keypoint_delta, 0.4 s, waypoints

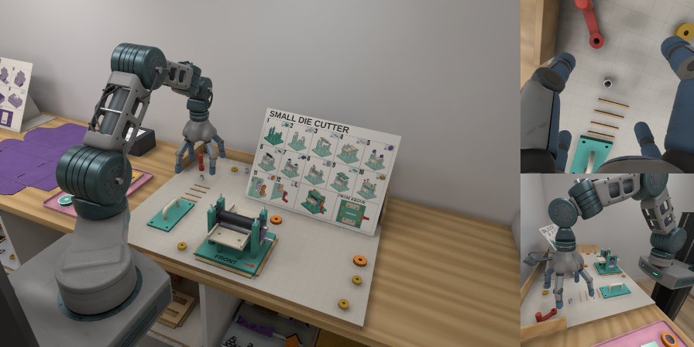R -176 622 1078, 0 100 0, 64 0 -77, 113, tips 0 -64 167, 89 0 156, 0 68 160, -88 0 157. Base. Camera 711, 2 52 85, 100 -5 0

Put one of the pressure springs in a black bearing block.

R500500500470500536530500464t500471491i535500481m500526498r464500481 B500500500
